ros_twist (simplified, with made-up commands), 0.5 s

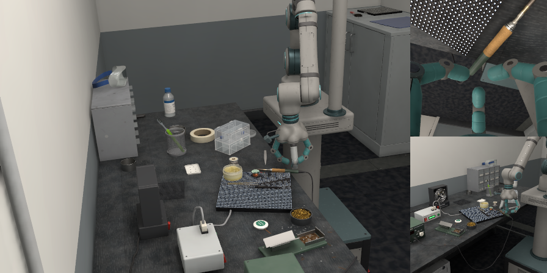R 170 344 30, -7 1 -100, -25 -97 0, 32, tips 0 -26 161, 22 13 161, -22 13 161. Camera 735 1834 849, -14 -91 -40, -98 18 -6

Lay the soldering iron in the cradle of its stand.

twist: {linear: {x: -0.003, y: 0.000, z: -0.058}, angular: {x: 0.00, y: 0.00, z: 0.00}}
gripper: {position: 0.032}
thumb: {thumb_x: 0.000, thumb_y: 0.000, thumb_z: 0.000}
index: {index_x: 0.000, index_y: 0.000, index_z: 0.000}
middle: {middle_x: 0.000, middle_y: 0.000, middle_z: 0.000}
